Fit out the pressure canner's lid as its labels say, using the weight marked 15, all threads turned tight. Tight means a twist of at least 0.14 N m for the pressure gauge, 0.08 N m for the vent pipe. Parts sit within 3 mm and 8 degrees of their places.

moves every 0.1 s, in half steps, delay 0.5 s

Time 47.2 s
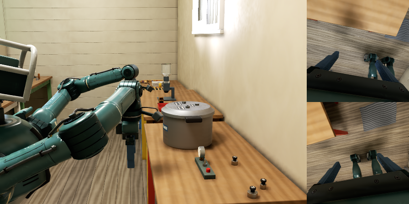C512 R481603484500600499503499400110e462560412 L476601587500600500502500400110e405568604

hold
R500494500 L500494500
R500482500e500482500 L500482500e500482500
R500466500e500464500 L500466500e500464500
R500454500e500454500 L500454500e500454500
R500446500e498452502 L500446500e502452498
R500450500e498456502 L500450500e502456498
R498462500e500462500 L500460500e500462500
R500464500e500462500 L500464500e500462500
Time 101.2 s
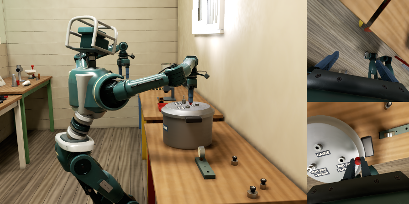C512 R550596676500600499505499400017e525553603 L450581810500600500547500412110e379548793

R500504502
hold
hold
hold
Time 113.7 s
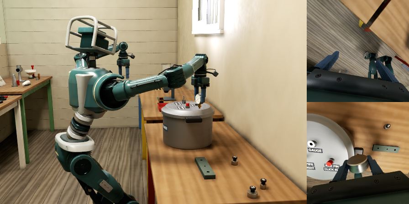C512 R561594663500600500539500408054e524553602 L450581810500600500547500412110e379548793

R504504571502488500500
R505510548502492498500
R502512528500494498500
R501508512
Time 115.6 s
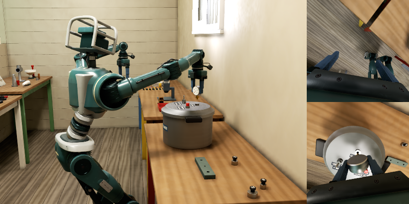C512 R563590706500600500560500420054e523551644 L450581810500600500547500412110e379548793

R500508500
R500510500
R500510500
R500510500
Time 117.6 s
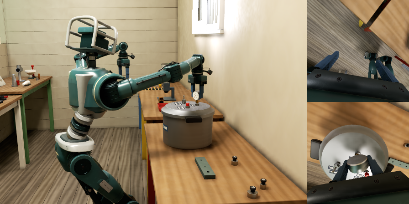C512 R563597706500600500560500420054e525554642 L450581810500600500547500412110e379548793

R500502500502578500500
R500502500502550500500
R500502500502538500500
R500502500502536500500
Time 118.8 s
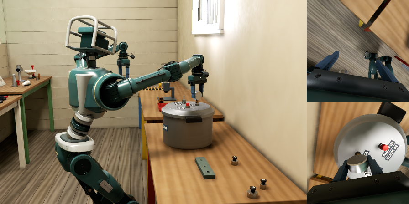C512 R563597706500600499423500436054e524553643 L450581810500600500547500412110e379548793

R502502500500606500500
R502502500500606500500e496490499
R502502500500606500500
R502502500500606500500
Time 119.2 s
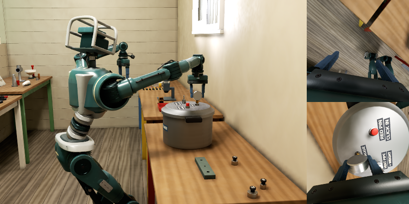C512 R563597706500600500400500498054e524552643 L450581810500600500547500412110e379548793

R502502500500606500500
R502502500500606500500
R502502500500606500500
R502502500502606500500
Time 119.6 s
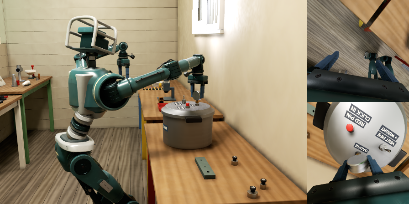C512 R564598706500600500435500576054e523550643 L450581810500600500547500412110e379548793

R502502500502608500500
R502502500502608500500e496486499
R502502500502606500500
R502502500502606500500
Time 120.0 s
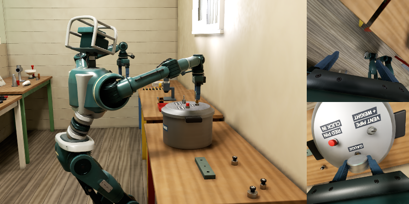C512 R564598706500600500508500600054e523549643 L449581810500600500547500412110e379548793

R502502500500606500500
R502500498500600500500
R502500498500562498500
R502500498500522498500
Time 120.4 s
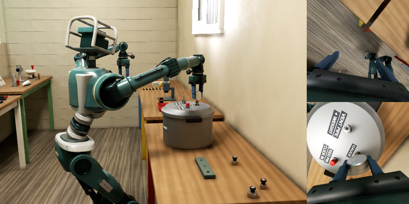C512 R564598706500600500576501564054e522547644 L450581810500600500547500412110e379548793

R502500500500504500500
hold
hold
R502502498500500498510
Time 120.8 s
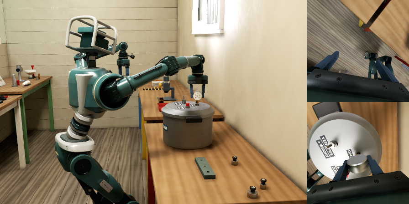C512 R563598706500600500600500493054e521545644 L450581810500600500547500412110e379548793

hold
hold
hold
R500498502500492500506
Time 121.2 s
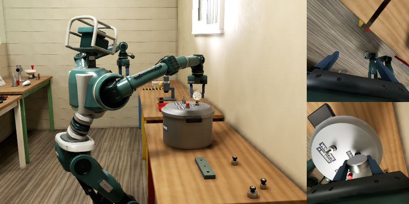C512 R563598706500600500599500483054e521545644 L450581810500600500547500412110e379548793

R500498502500456500500
R500500500500416500500
R500500500500398500500
R500502500500394500500
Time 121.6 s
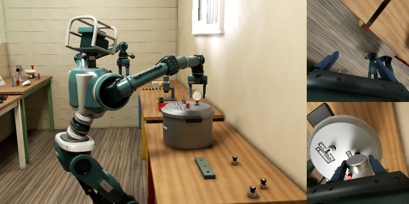C512 R564598705500600500598500483064e521545643 L450581810500600500547500412110e379548793

R500500502500394500500
R500500502500394500500
R500500502498394498500
R500500500498394498500
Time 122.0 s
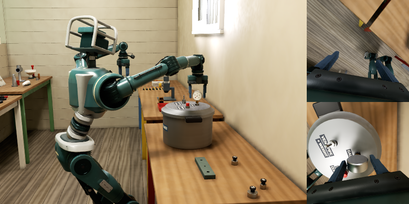C512 R564598706500600500599500514070e521546643 L450581810500600500547500412110e379548793

R500500502500394500500
R500500500500396500500
R500500500500394500500e500500500
R500500500500394500500
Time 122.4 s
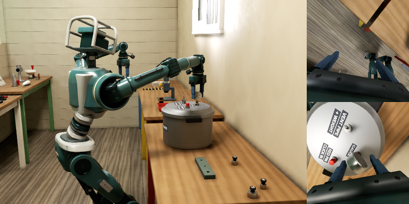C512 R564598706500600500560500580070e522548643 L450581810500600500547500412110e379548793

R498500502500394500500
R498500500500394500500
R500500500500394500500
R500500500500394500500
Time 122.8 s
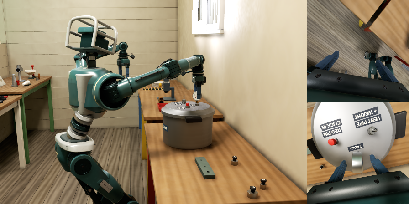C512 R564598706500600500496500600070e523550643 L450581810500600500547500412110e379548793

R500500500500394500500
R500500500500396498500
R498500498500394498500
R498500498500394500500
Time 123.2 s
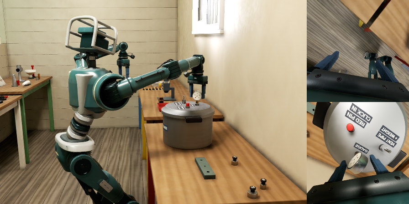C512 R564598706500600500420500560070e523551643 L450581810500600500547500412110e379548793

R500500500498394500500
R500500500498394500467
R498500500500394500500
R500500498500402500500
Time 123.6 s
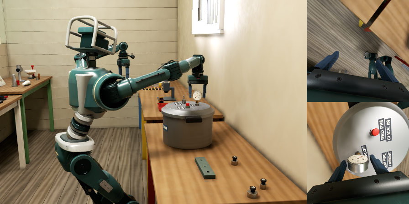C512 R564598706500600500400500496070e524552643 L450581810500600500547500412110e379548793

R500500500500438500500
R500500500500478500500
hold
R500500500500500500462
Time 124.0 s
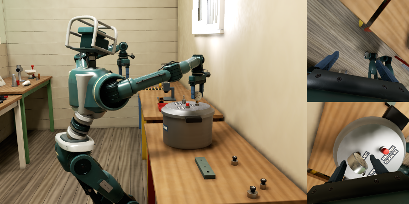C512 R563598706500600500440500420069e524553643 L450581810500600500547500412110e379548793

hold
hold
hold
R500500500500508500500
